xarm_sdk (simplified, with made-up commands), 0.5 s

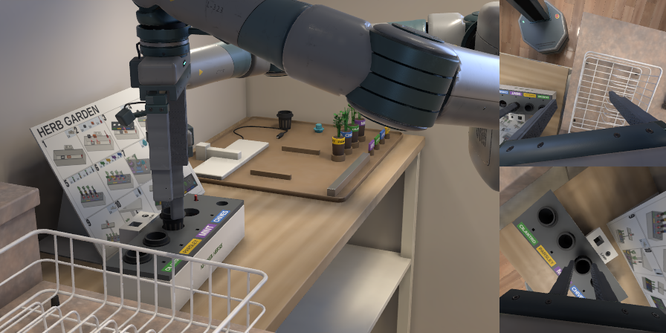R 695 19 123, -1 0 -100, 49 -87 0, 41. L 624 400 331, 0 0 -100, 0 100 0, 128. Base. Camera 440 1409 697, 7 -94 -33, -100 -7 -2
right.set_servo_cartesian([695.0, 18.8, 123.2, -179.9, 0.4, 29.3])
right.set_gripper_position(270)
left.set_servo_cartesian([623.9, 399.9, 331.4, -180.0, -0.1, -179.9])
left.set_gripper_position(850)
base.move(0.0, 0.0, 0.0)

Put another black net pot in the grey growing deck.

right.set_servo_cartesian([694.4, 19.4, 100.5, -179.9, 0.3, 29.3])
right.set_gripper_position(257)
left.set_servo_cartesian([623.8, 399.9, 331.4, -180.0, -0.1, -179.9])
base.move(0.0, 0.1, 0.0)
